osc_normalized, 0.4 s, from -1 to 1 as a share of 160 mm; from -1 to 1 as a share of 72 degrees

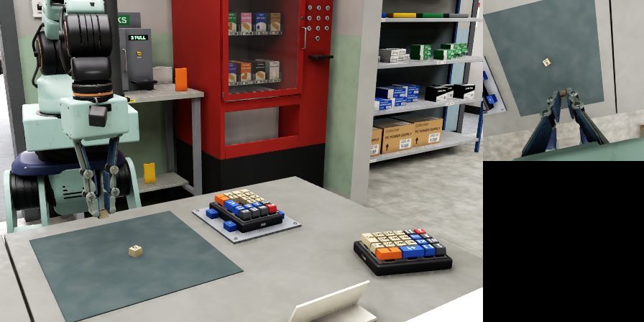R 510 8 73, 1 0 -100, 20 -98 0, 15. Camera 1341 -91 385, -88 38 -28, 40 92 0

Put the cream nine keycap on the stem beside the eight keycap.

[0.050, 0.641, 0.020, 0.004, -0.003, -0.515, 0.85]
